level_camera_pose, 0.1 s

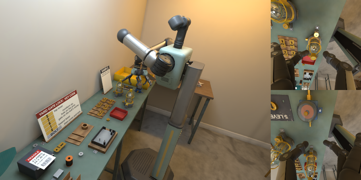R 174 679 1493, -3 98 -17, 98 -1 -22, 41, tips 0 -30 145, 23 103 129, 0 29 146, -23 103 129. L 88 617 1320, -3 99 -16, 98 0 -20, 39, tips 0 30 144, 23 -99 132, 0 -27 146, -23 -102 130. Base. Camera 824, 8 46 89, 99 -16 0
R544670623497598483598499478041t500500500i500500500m500500500r500500500 L522654580497599484598500480039t500500500i500500500m500500500r500500500 B500500500

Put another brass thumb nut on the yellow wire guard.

R543670623497598483598499478042t500499500i500499500 L519649574500599483600500498040t500501500i500496496
